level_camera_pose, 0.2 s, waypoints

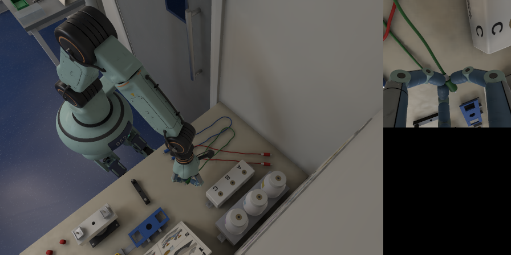R -55 875 291, 4 98 -18, -15 -17 -97, 9, tips 0 -12 129, 12 8 131, -11 -1 130. Base. Camera 922, -5 86 51, 100 5 0
R486719323504598482485483403009t500500500i500500500m500500500 B500500500

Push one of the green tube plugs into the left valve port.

R486718323504598482485483403000t500505497i486491490m511501492
